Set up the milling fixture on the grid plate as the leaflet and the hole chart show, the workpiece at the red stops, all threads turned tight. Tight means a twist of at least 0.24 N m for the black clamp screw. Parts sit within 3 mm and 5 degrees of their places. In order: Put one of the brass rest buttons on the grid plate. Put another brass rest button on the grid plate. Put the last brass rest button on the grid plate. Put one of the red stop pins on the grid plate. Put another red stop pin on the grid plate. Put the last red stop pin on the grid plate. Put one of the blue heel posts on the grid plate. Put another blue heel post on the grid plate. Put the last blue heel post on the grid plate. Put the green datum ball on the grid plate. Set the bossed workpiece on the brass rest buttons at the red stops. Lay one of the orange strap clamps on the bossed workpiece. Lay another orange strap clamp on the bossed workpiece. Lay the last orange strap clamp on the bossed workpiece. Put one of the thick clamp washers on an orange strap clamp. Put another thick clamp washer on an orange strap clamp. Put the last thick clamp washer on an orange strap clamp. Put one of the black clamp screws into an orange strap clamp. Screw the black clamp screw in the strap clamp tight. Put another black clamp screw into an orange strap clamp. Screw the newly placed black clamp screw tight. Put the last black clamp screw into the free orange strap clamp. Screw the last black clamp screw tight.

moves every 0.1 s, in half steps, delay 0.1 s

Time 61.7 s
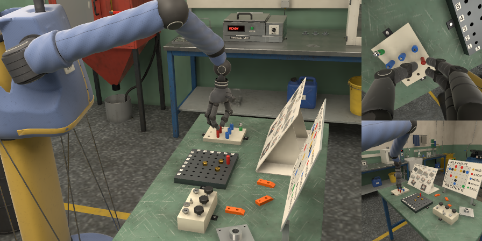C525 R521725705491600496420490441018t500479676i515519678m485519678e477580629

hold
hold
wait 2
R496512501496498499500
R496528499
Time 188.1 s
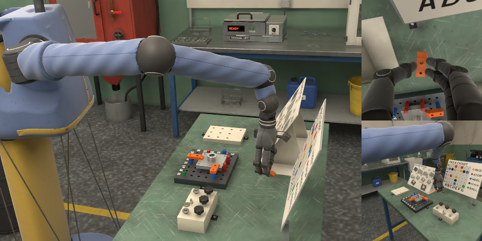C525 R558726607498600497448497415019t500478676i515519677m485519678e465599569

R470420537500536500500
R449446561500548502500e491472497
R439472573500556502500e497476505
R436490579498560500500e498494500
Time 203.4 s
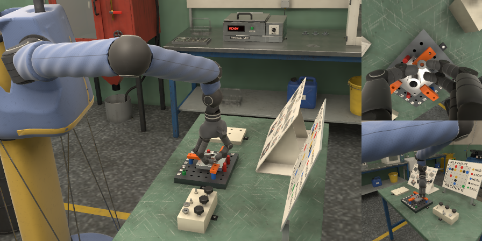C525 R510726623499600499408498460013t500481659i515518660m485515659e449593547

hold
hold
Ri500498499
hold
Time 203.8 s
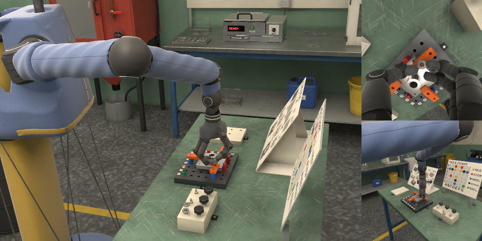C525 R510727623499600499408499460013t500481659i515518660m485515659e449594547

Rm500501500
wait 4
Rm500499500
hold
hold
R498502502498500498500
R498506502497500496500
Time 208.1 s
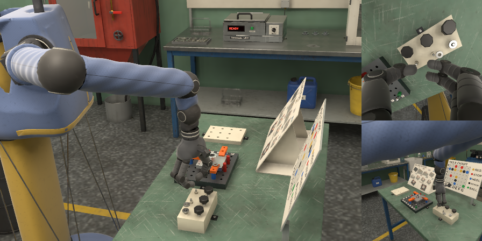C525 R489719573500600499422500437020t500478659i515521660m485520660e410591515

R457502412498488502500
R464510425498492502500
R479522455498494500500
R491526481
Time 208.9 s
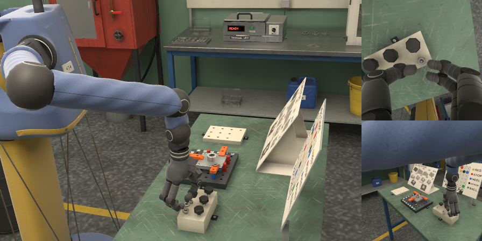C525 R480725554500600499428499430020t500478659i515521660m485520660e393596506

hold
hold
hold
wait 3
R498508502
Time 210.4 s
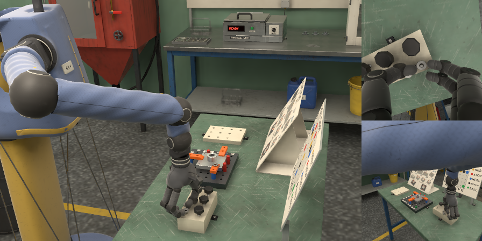C525 R480731553499600499428499430020t500478659i515521660m485520660e395601505

Rt500501500i500499500m500499500
Rt500503498i500498499m500498499
Rt500499500i500499500m500500501
Rt500501500i500498500m500499500
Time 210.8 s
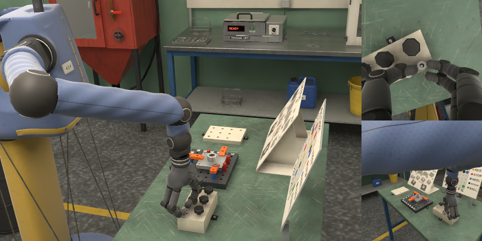C525 R480731553499600499428499430016t500481658i515519660m485518659e394601505

Rt500502500m500498500
Rt500503499i500498499
Rm500498499
Ri500497499
hold
Rm500499500
R496496503
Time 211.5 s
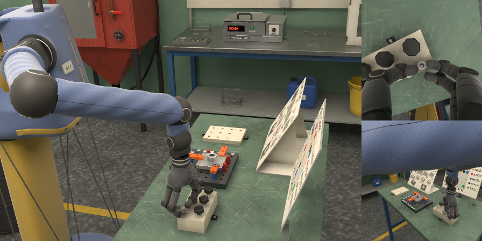C525 R480731553499600499428499430014t500481658i515518660m485516659e394601505

R496488503500498500500
R497478505
R497468509t500503499
R499462516
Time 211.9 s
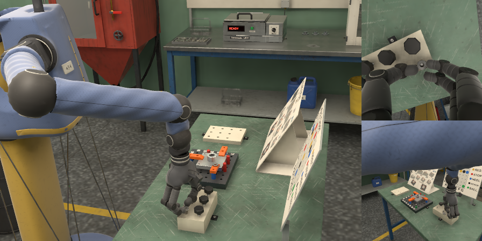C525 R480728554499600499429499430013t500481658i515518660m485515659e394601505

R505462544
R510466573500502500500
R513478595t500502499e555482528
R515490605e566484534
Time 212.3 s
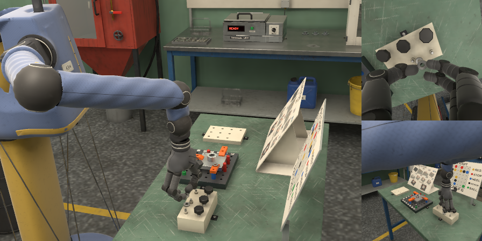C525 R482721565500600499428499430013t500481659i515518660m485515659e397598507

R513496607500502500500e571488539
R513498607
R514496609502502500500t500501499
R513496607
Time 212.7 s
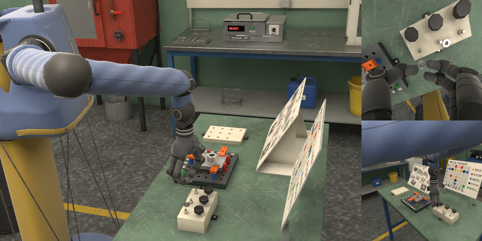C525 R485721588500600499428499431013t500481659i515518660m485515659e413594516

R513496607502502500500e571496551
R512498610e574494559
R512496612e573498561
R513496607502502500500e569502564
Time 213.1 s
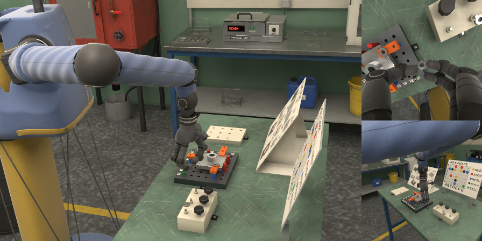C525 R488721611499600499427499432013t500481659i515518660m485515659e430592528

R513496607e567502566
R513498605500502500500
R512504599
R510512588
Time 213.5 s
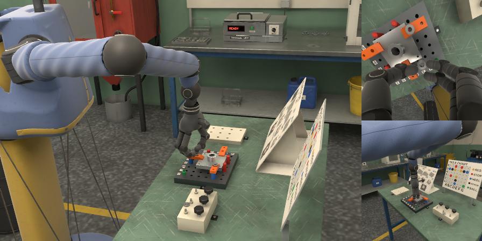C525 R491721634499600499426499433013t500481659i515518660m485515659e446592544

R505520556502500500500
R500524522
R499516504
hold
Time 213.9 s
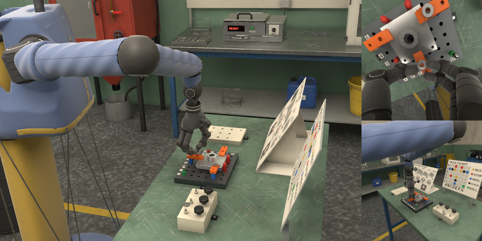C525 R493726644499600499425499433013t500481659i515518660m485515659e455596553

hold
hold
hold
hold
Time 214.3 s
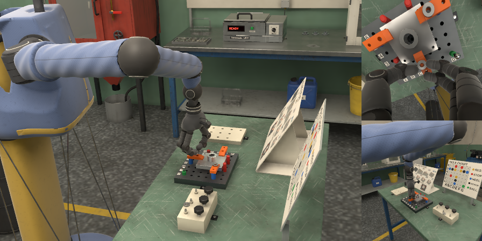C525 R493726644499600500426499433013t500481659i515518660m485515659e455596553

hold
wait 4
R498504502498500498500
R498510502e505502507
R499512504497500496500
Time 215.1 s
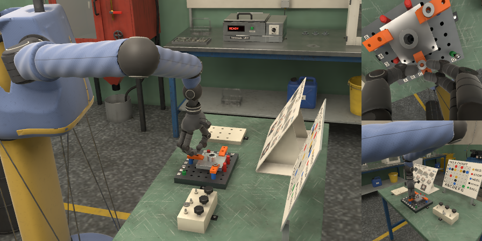C525 R493727644500600499426499433013t500481659i515518660m485515659e455596554

R501508504497500496500
R498506502
R498504500498502498500
hold
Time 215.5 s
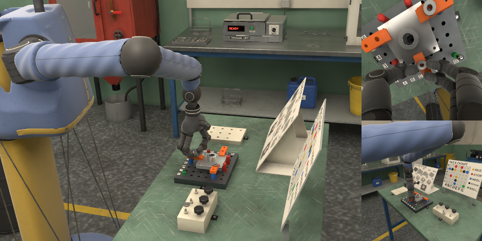C525 R493729644501600498425499433013t500481659i515518660m485515659e456597555

hold
Rt500503499
hold
R498500502
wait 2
Rt500502499i500498499
Rt500501500i500499500
Rt500499500i500501500m500501500
Rt500497500i500502500m500503500
Ri500503500
hold
Rt500498500m500502500
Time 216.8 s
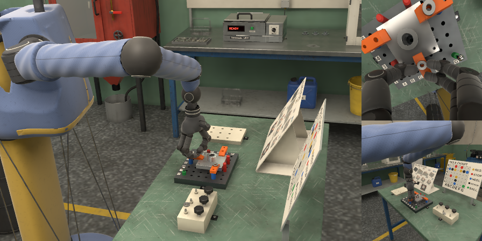C525 R493730644502600497425499434017t500479658i515520660m485517659e457597556

Ri500502500
R498496502t500498501i500500501m500502501
R498484500500502500500i500499500
R497470496500504500500t500500501m500502501
R495456483500512500500t500501500
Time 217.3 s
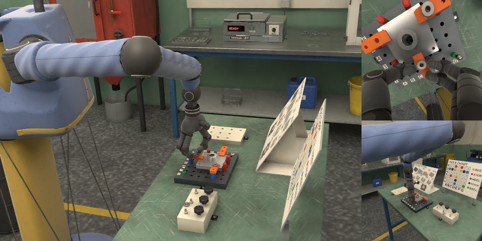C525 R493728644502600497424499435021t500477659i515521660m485519659e456596555

R492450461500520500500
R489462433500528502500
R487482409500534502500e437496425
R486496399500538502500e433506424
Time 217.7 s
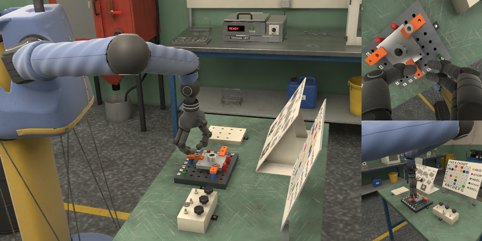C525 R491720632501600497414499449020t500478659i515520660m485520659e449592547

R486496401500540500500e431514426
R486496401500542500500e428514429
R484498399500544500500e427510435
R484498399500544500500
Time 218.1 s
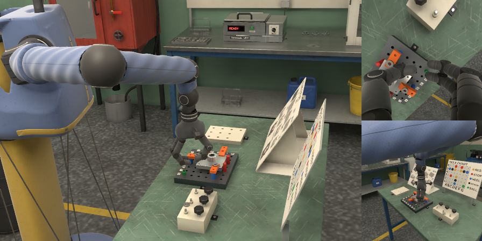C525 R488720607500600498402500482020t500478659i515520660m485520659e429594527

R484498401500544500500
R484498399500544502500
R486498399500540500500e428512453
R486496399498538500500
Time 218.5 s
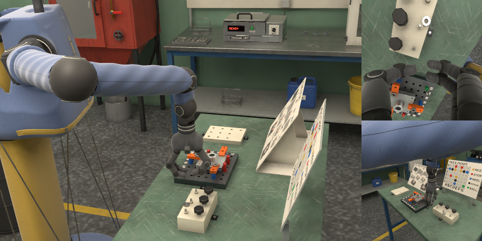C525 R485720587499600500401499510020t500478659i515520660m485520659e416597517

R484498401498538500500
R485506409500532500500
R487512421500526500500
R492520453498516500500
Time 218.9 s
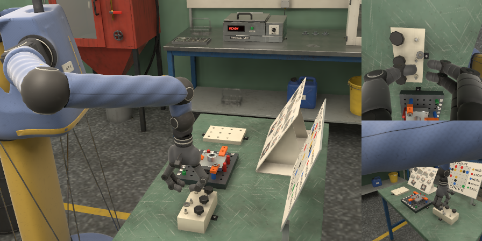C525 R483721566499600501407499536020t500478659i515520660m485520659e401600508

R497524482498508500500e495508497
R500516500
hold
R496496503498500498500
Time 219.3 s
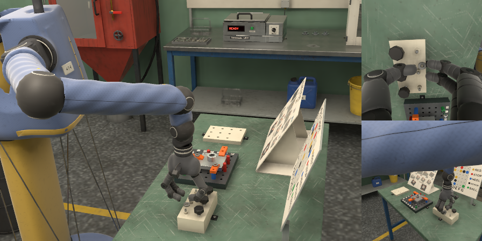C525 R482726562498600500409498541020t500478659i515520660m485520659e398602507

hold
hold
hold
hold
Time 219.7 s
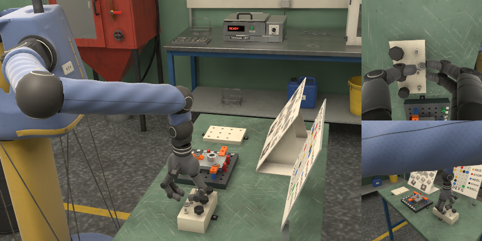C525 R482725561499600499409499541020t500478659i515520660m485520659e397602507

R501496504
hold
R499496504
hold
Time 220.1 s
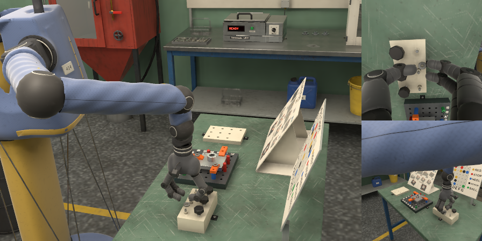C525 R482725562499600499409499541020t500478659i515520660m485520659e398602507

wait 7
R496496501
hold
hold
hold
hold
hold
hold
R498510502
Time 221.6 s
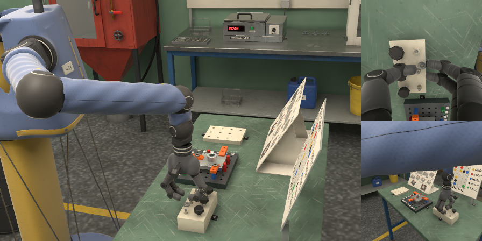C525 R482725561499600499409499541020t500478659i515520660m485520659e397602507

R497522505500502500500
R497526505
R498524502
R498518502
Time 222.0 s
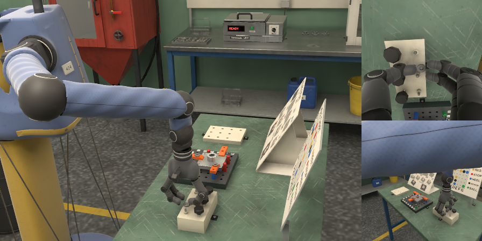C525 R482730562499600500409499542020t500478659i515520660m485520659e399604507

R498512502
hold
hold
Rt500504500i500496500m500497501
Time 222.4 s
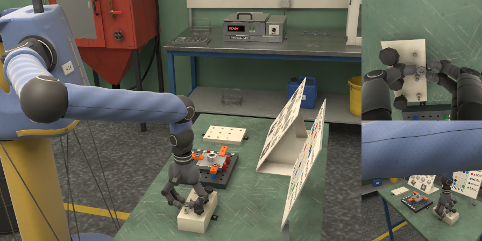C525 R482733562499600499409499542020t500478659i515520660m485520659e399606507

Rt500502499i500499499m500499500
Rt500503500i500497500m500498500
Rt500501500i500499500
Rt500502499i500498500m500498499
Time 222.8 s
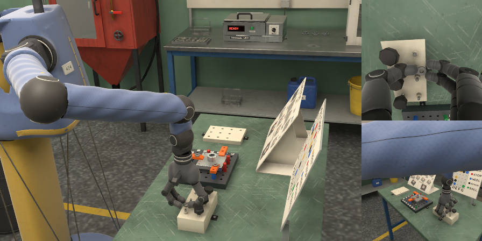C525 R482733562499600500409499542015t500481659i515518660m485518660e399606507

hold
Rt500503498i500498499m500497499
hold
hold
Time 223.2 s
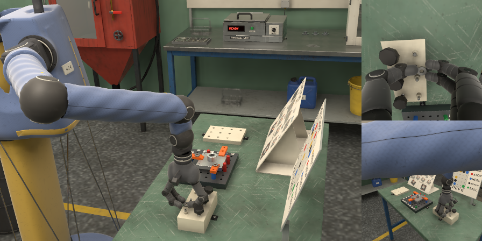C525 R482733562499600500409499542014t500481658i515516659m485519660e399606507

R496488503t500502499m500496499
R496480503
R498470502m500496498
R501464508500500502500
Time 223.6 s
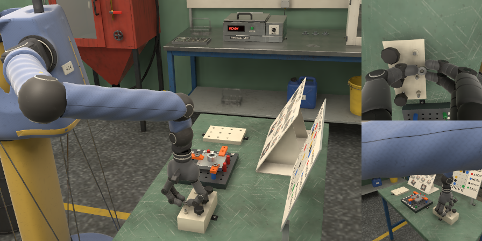C525 R482730562499600500409499542013t500481658i515516659m485518661e398605506

R510456527e515482508
R520452547500500500500e531474517
R530466572500502500500e553480528
R537484589500504500500e573490541
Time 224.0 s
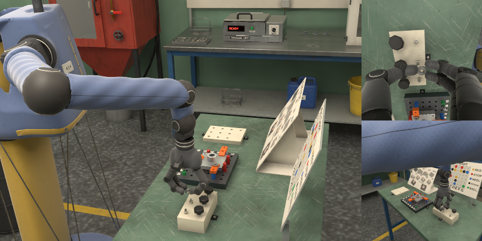C525 R485722569499600500409499542013t500481658i515516659m485518660e401601508

R540494597e578494544
R538496595500502500500e574496545
R538496595500504500500e575498549
R538496595e573502551
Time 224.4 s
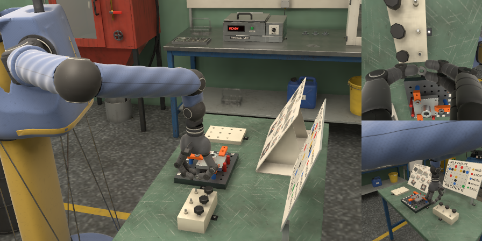C525 R494721589498600500410499544013t500481658i515516659m485518660e418598518

R538496595500504500500e572498555
R540496595
R540496595502502498500
R540498595502504498500
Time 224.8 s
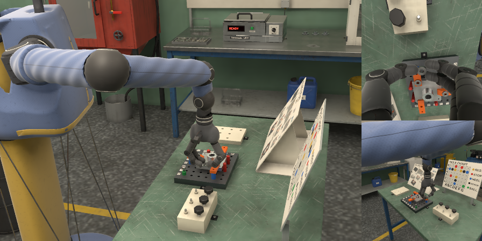C525 R503721610498600499411499547013t500481658i515516659m485518660e435597532

R538496595e566502570
R538496597500502500500
R540496597500504500500e560502573
R538500595e558480584
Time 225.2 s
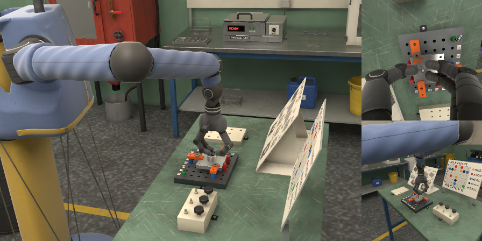C525 R511721630498600500413498549013t500481658i515516659m485518660e450597547

R534504586500502498500e549478577
R528510572e541500564
R517520544e526518538
R507524517e512524512
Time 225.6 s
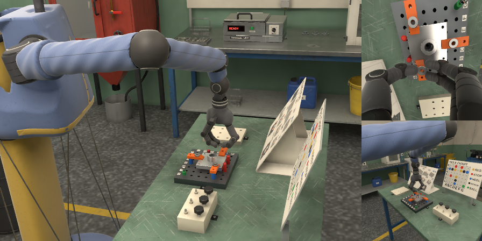C525 R519724648498600499414499550013t500481658i515516659m485518660e463595566

R501516504e504518501
R498504502e499506496
hold
hold
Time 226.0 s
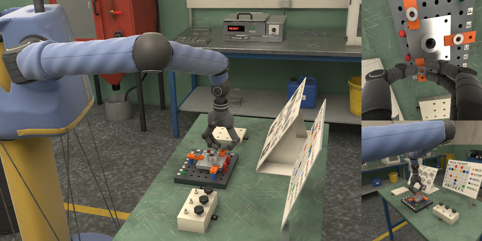C525 R519726648499600500413499550013t500481658i515516659m485518660e463597566

hold
hold
R498498502500502500500
hold
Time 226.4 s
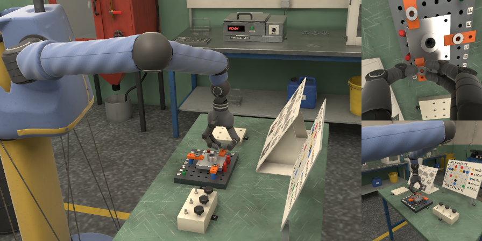C525 R519726648499600500414499551013t500481658i515516659m485518660e463597566

hold
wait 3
R500502502
R502506502502500502500
R500510502
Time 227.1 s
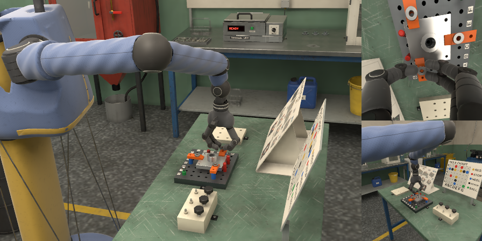C525 R520727648498600500414498551013t500481658i515516659m485518660e463598566

R500510500
R498508500
R498504502
Ri500499500m500495497
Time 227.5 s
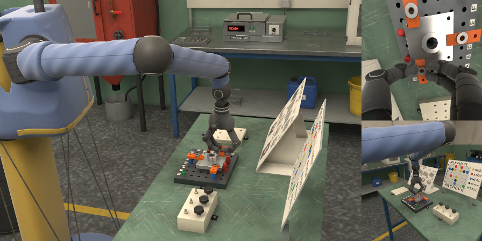C525 R520730648498600501414498551013t500481658i515516659m485518660e464599566

hold
hold
Rt500501500m500498499
Rt500501500i500501500m500500501
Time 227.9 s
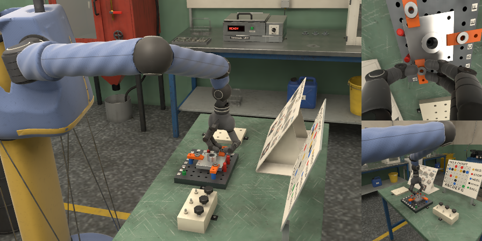C525 R520730648498600501414498551013t500481658i515515659m485518660e464600566

Rt500498500i500502500m500502500
Rt500497500i500504500m500503500
Ri500503500
Ri500503501m500501500
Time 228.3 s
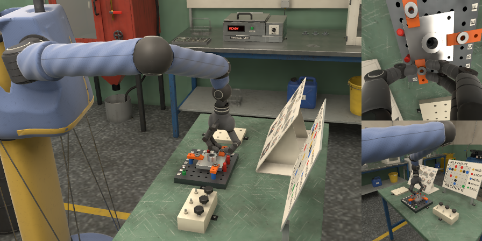C525 R520730648498600501414498551018t500479658i515517659m485520660e464600566

Ri500502501
Ri500502501
R498490502500502500500
R498476500500508500500
R494462491500522500500t500492500i500509500m500508500
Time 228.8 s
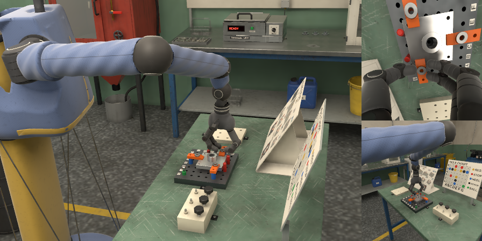C525 R520729648498600501415498552020t500478658i515520660m485521660e463599566

R490450473500542500500t500490501i500510500m500510500
R484454452500558500500e465490447
R481470432500570500500t500496500i500504500e460502440
R480488426500574500500e458502440
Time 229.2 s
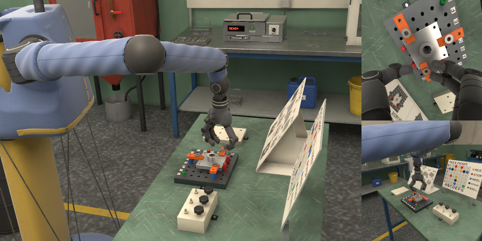C525 R518720640499600502438498578039t500469659i515529660m485530660e458596558

R480496426500574500500e459488450
R481496430498574500500e459494450
R479498432498574502500e459510448
R479498432500574502500e457514448
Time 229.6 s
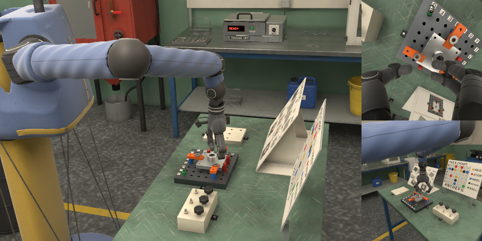C525 R513719622500600502497498600040t500468659i515530660m485531660e446596543

R479498432498576500500
R481496434498574500500
R481496434498574500500e462496464
R481498432498574502500e460482466
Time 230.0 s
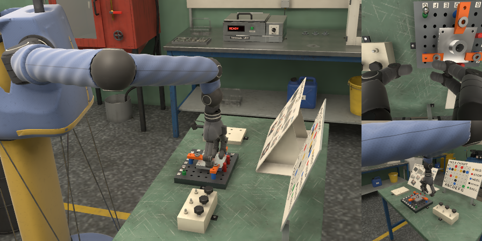C525 R510719608500600501545499589040t500468659i515530660m485531660e439598535

R481496432498574500500e457500462
R478498427498576500500e453516457
R477498423498576502500e450520455
R477502423500572502500e451518459
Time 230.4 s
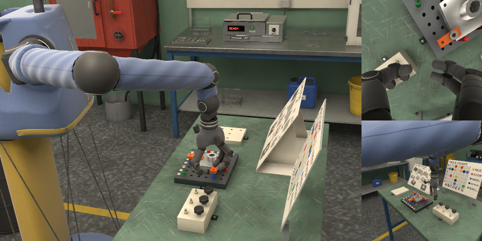C525 R506719592500600500587500550040t500468659i515530660m485531660e429597526

R477508423498566502500
R482516440498552500500
R491524471498530500500
R497522492498514500500
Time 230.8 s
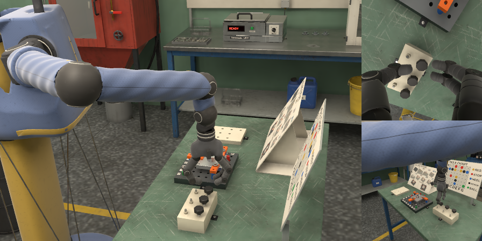C525 R502722577499600500600501508040t500468659i515530660m485531660e419601518

R498510502
hold
hold
hold
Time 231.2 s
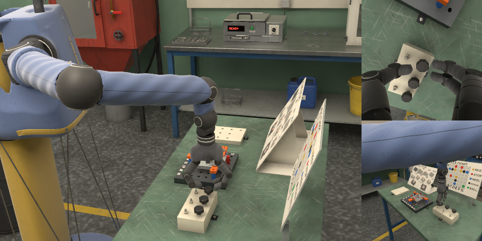C525 R502725577499600500600501504040t500468659i515530660m485531660e419603518

hold
hold
hold
R498496502
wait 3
R500512502502496498500
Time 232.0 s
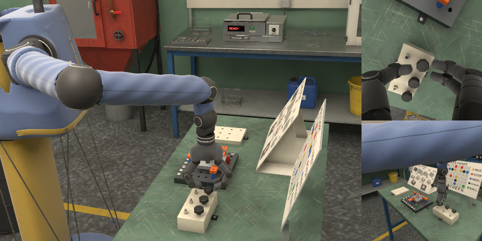C525 R502725577499600500600501504040t500468659i515530660m485531660e419603518

R500526502502494498500t500504500i500496500m500496500
R498526502t500504499i500499499m500498499
R501516504t500503500i500497500m500497500
R498506502t500501500i500499500m500499500e502502502
